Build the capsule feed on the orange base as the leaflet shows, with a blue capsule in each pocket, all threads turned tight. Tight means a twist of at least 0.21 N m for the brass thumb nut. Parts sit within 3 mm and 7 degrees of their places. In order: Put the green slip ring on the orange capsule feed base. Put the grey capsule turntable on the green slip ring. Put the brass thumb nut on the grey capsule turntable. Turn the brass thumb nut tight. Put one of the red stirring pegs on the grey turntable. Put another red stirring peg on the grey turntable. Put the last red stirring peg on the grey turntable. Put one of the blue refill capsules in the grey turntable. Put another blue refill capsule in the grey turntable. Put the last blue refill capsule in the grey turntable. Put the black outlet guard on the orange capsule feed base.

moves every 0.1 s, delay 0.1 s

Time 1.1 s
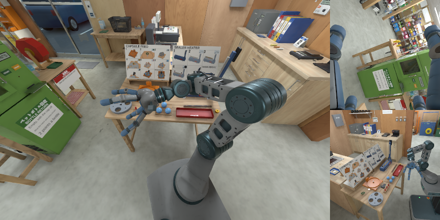C548 R454584326406523473466467588160t500407658i593500658m500593658r407500658e556549303 E482548

hold
B504500504
B513500515
B525501530
B537501544
B547502554
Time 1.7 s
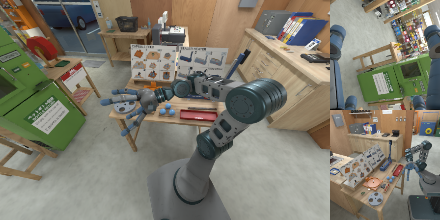C548 R454584326406522473466467588160t500407658i593500658m500593658r407500658e557549301 E482549

R499500500 B555503563
B560504569
B563504570
B562504569
B559504566
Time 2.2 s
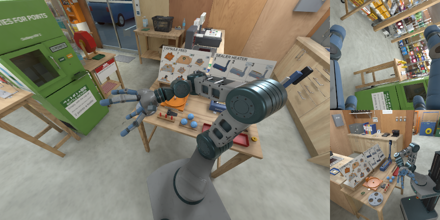C548 R454584325406522473466467588160t500407658i593500658m500593658r407500658e558549298 E482548

R499500499 B553503560
B545502549
B534502537
R501500499 B522501525
B510501510
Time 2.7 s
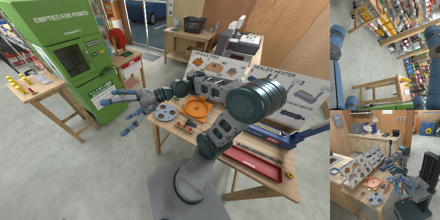C548 R454584325407523473466467588160t500407658i593500658m500593658r407500658e557549301 E482548

R502499500
hold
hold
hold
hold
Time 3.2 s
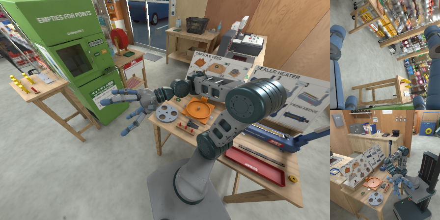C548 R454584326406523473466467588160t500407658i593500658m500593658r407500658e556549303 E482548

B500500500 E499500
E484501
E455502
E422503
E400504
E396505
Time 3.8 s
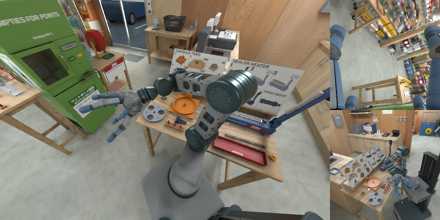C549 R435584314414523454448467579160t500407658i593500658m500593658r407500658e540549313 E470549

E412504
E444503
hold
hold
hold
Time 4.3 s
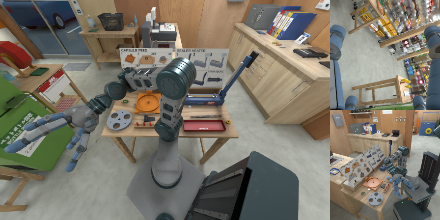C550 R410584286437523426424467555160t500407658i593500658m500593658r407500658e508548323 E449550

hold
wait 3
R500495500e500495500
R500487500e500487500
R500479500e500480500
R500475500e501478499
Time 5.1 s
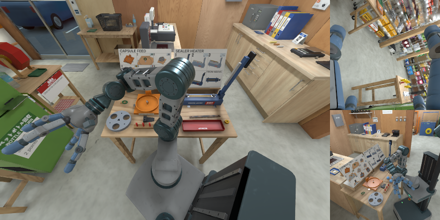C550 R410584285437522426423467555160t500407658i593500658m500593658r407500658e508548323 E448550

R500474500e501478499
R500477500e500478500
R500484500e498478501
R500493500e498487501
hold
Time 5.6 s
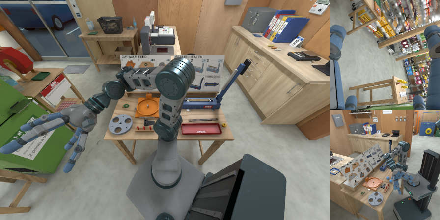C550 R410583286437523426423467555160t500407658i593500658m500593658r407500658e508548323 E448550

hold
hold
hold
R498504512504502501500t500506500i494500500m500494500r506500500
R495509525509504502500t500512500i488500500m500488500r512500500
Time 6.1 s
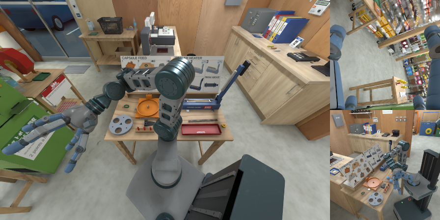C550 R410584286437523426423466555160t500407658i593500658m500593658r407500658e507548323 E448550

R493513537513505502500t500511500m500489500r511500500
R492516545515506502500t500511499i489500499m500489499r511500499
R492519549516506502500t500511500i489500500m500489500r511500500
R493520550516506502500t500511500i489500500m500489500r511500500
R493521550516505501500t500512500i488500500m500489500r511500500
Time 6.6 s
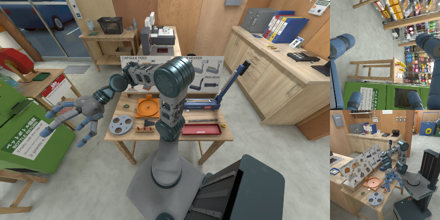C550 R406593308429537440430450551131t500426658i576500658m500575658r425500658e507548324 E448550

R494522550515505500500t500511500i489500500m500489500r511500500
R494523550514504499500t500512500i489500500m500489500r511500500
R495523549514503498500t500512500i489500500m500489500r511500500
R497524549513503497500t500512500i489500500m500489500r511500500
R498525549513503497500t500512500i488500500m500489500r511500500
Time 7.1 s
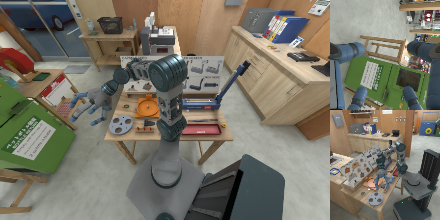C550 R403605335426552456433438540096t500444658i559500658m500559658r441500658e502549331 E448550

R498526549512502496500t500512500i488500500m500488500r512500500
R499527548512501495500t500512500i488500500m500488500r512500500
R500527547511501494500t500505500i488500500m500487500r513500500
R501528546510501494500t500504500i494500500m500494500r506500500
R501529546510500493500i495500500m500495500r505500500
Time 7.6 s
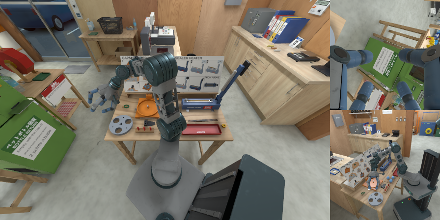C550 R403620361430565470428436528063t500460658i542500658m500542658r458500658e496551341 E448550

R502530546509499492500t500505499i495500499m500495499r505500499
R504530545508498491500t500501500i498500500m500498500r502500500
R505531545507498490500
R505532543507498489500t500498500
R506532542506498489500
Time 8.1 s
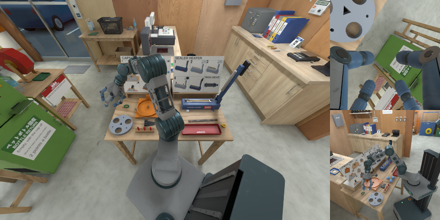C550 R406636386443579478418445517057t500462658i538500658m500539658r461500658e487558355 E448550

R507531539505497489500
R508530537504497488500
R508528534503497488500e484526523
R507527531502497489500
R508526529501497489500
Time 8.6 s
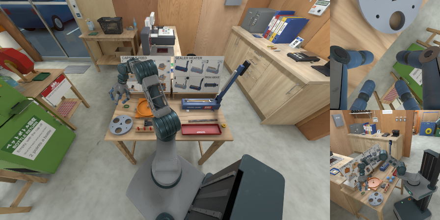C550 R411653406462590480407463508058t500461657i539500658m500539658r461500658e478570368 E448550

R507526527501497489500
R507526524501498490500
R507526520501498492500
R504526512501499495500
R500523506501499497500
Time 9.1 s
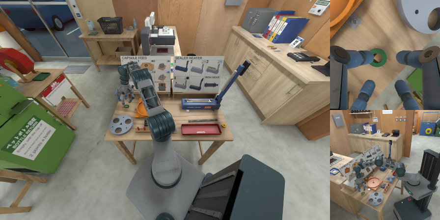C550 R416667418479595479402479503058t500461657i539500658m500539658r461500658e469586378 E448550

R500514502
hold
hold
hold
R498501499
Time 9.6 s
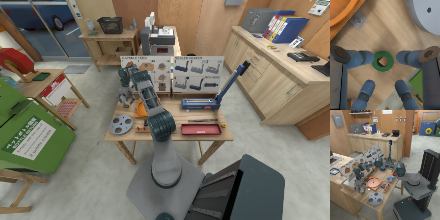C550 R416672419481596480402481503058t500461657i539500658m500539658r461500658e468590380 E448550

R496504497
R497509497501501501500
R499513499
R501514500500500500500
R499515500
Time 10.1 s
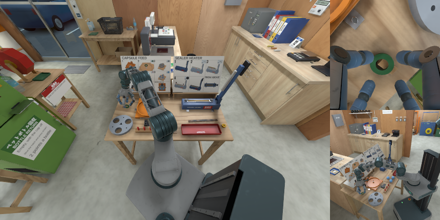C550 R415676418480596480402480503058t500461657i539500658m500539658r461500658e468590379 E448550

R499511500
R500506500
hold
R500502500
Rr499500500
hold
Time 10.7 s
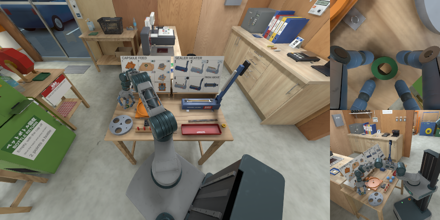C550 R415680419480596480402480503058t500462657i539500658m500539658r462500657e467592380 E448550

Rt500504501i494500500m500494500r505500500
R500501500
R500500500t500504500m500494499
Rt500506500i494500500m500494500r505500500
Rt500506500i494500500m500494500r505500500
Rt500505500i494500500r505500500
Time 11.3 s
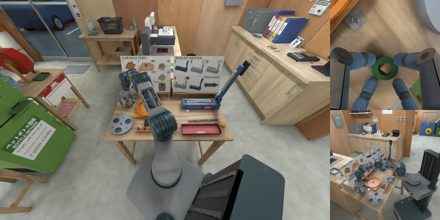C550 R415680418480596480402480503046t500467658i532500658m500532657r468500657e467592380 E448550

Rt500506500i494500500m500495500r505500500
Rt500501500i499500500m500494500r505500500
Ri500500499r505500500
Rm500494499r505500500
Rm500494499r505500500
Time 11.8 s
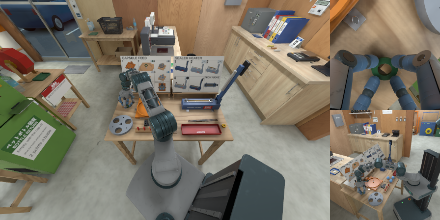C550 R415680419480596480402480503035t500471658i528500658m500525658r475500657e467592380 E448550

Rm500494500r505500500
Rt500502499i498500499m500498499r502500499
Rt500505498i495500498m500495497r505500497
R500500498
R503491498i497500499
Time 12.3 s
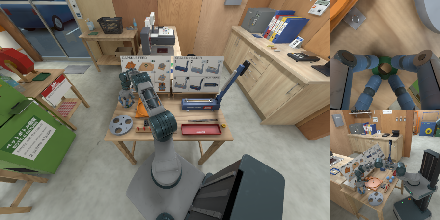C550 R415680419480596480402480503030t500473657i526500657m500522658r477500658e467592380 E448550

R508481498501498499500t500501500
R520475497503496498500e518478490
R531474495505494497500
R540475493506492497500m500497499
R542479492506491496500
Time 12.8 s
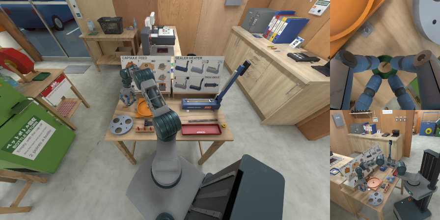C550 R423671417483597484402482497028t500474657i525500656m500521657r478500657e474583375 E448550

R544483492506491495500
R546486492506491495500
R547488492506490495500
R546491492506490494500
R543495492506491494500
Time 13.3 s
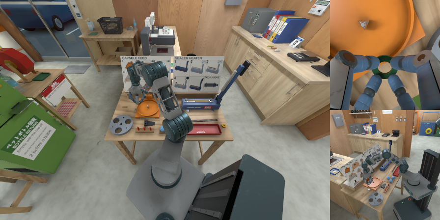C550 R447662413492599493403491479028t500474657i525500656m500521657r478500657e490569363 E448550

R539500493505492495500
R527507496503495496500
R513512498501497497500
R503510499
hold
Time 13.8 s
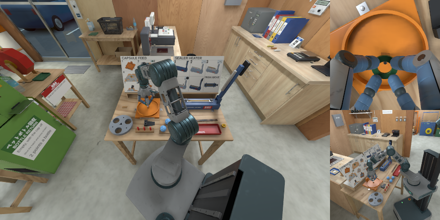C550 R463663410500600500406500467028t500474657i525500656m500521657r479500657e498564356 E448550

hold
hold
hold
hold
R499502500
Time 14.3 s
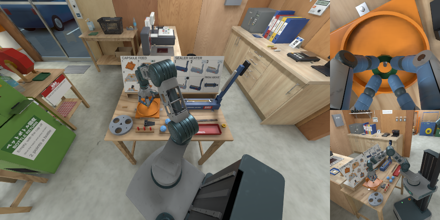C550 R464664410500600500406500467028t500474657i525500656m500521657r479500657e497565357 E448550

R498504500
R499509500e500506502
R500513500
R501515500
R499515500
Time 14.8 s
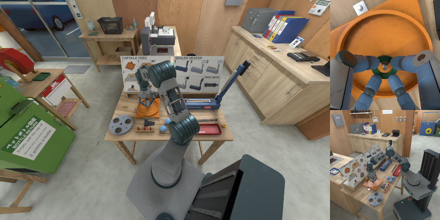C550 R463669410500600500406500467028t500474657i525500656m500521657r479500657e497567358 E448550

R499516500
R500515500
R501511500
R500506500
hold
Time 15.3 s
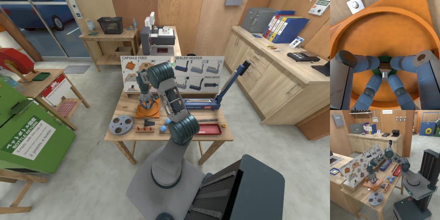C550 R463676410500600500406500467028t500474657i525500656m500521657r479500657e495570360 E448550

R500501499
hold
hold
R500493500
R500487500
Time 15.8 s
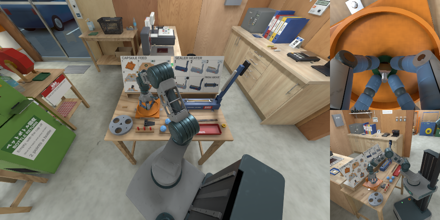C550 R463676410500600500406500467028t500474657i525500656m500521657r479500657e495570360 E448550

R500484500
R500485500
R500484501
R500484500
R500485500
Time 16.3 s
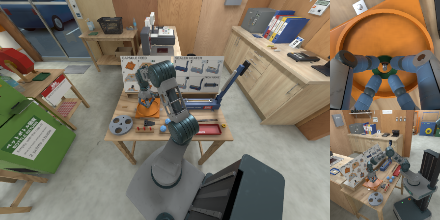C550 R463668410500600500406500467028t500474657i525500656m500521657r479500657e496567358 E448550

R500487500
R500492500
hold
hold
R500500500
hold
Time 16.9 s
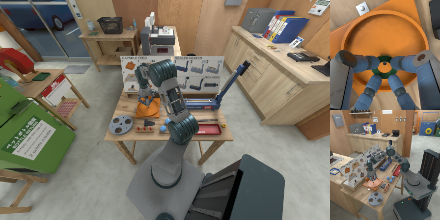C550 R463663410500600500406500467028t500474657i525500656m500521657r479500657e497565356 E448550

R500501500
R500504499
R500510499
R500515500
R500517500
R500517500
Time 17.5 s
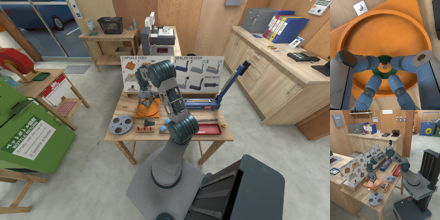C550 R463668410500600500406500467028t500474657i525500656m500521657r479500657e497566358 E448550

R500516500
R500516500
R500512500
R500507500
hold
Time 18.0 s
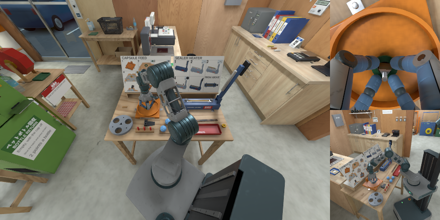C550 R463676410500600500406500467028t500474657i525500656m500521657r479500657e495569360 E448550

hold
hold
R500493500
R500486500e506497494
R500483500
R500484500
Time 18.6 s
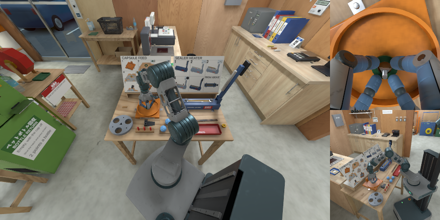C550 R463673410500600500406500467028t500474657i525500656m500521657r479500657e496568359 E448550

R499484500
R500483500r503500499
R501483500
R500485500
R499491500
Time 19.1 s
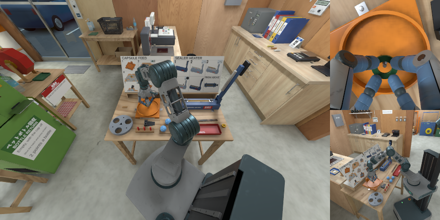C550 R463665410500600500406500467028t500474657i525500656m500521657r479500657e498565357 E448550

hold
hold
hold
R501502500
R501505500
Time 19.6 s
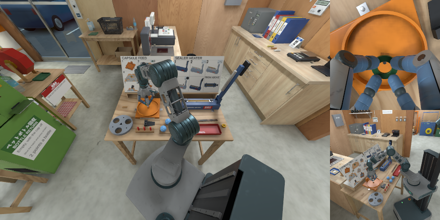C550 R463662410500600500406500467028t500474657i525500656m500521657r479500657e498565356 E448550

R501509500
R500512500
R500514500
R500515500
R500514500
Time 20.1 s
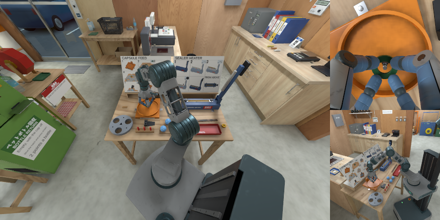C550 R464668410500600500406500467028t500474657i525500656m500521657r479500657e497566358 E448550

R500514500
R500514499
R500514500
R500510500
R500506500
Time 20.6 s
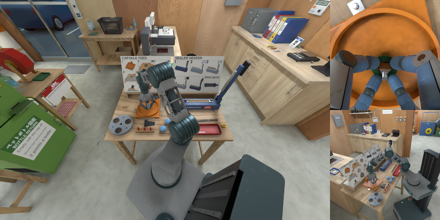C550 R463676410500600500406500467028t500474657i525500656m500521657r478500657e495569360 E448550

hold
hold
hold
R500493500
R500486500
R501482500
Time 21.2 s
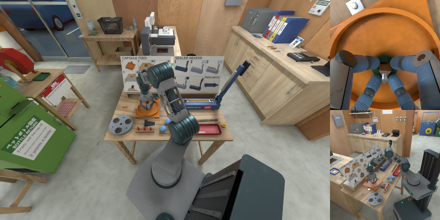C550 R463676410500600500406500467028t500474657i525500656m500521657r479500657e495569360 E448550

R500482500
R500482500
R500482500
R500482500
R500484500500500500500
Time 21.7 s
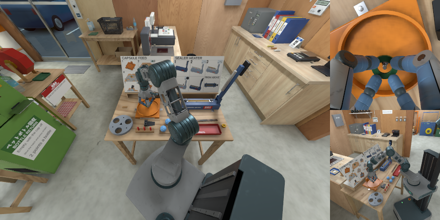C550 R464666410500600500406500467028t500474657i525500656m500521657r479500657e497565357 E448550

R500490500
hold
hold
hold
R499502500
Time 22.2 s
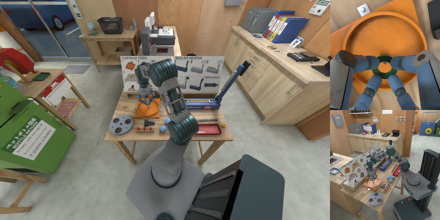C550 R464662410500600500406500467028t500474657i525500656m500521657r479500657e498564356 E448550

R498505500
R498509500
R500513500
R500515500e500508503
R500515500
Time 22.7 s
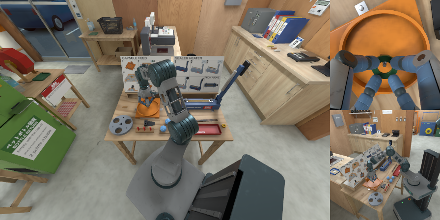C550 R463666410500600500406500467028t500474657i525500656m500521657r479500657e497565357 E448550

R500514500
R500514500
R500515500
R500514500
R500511499
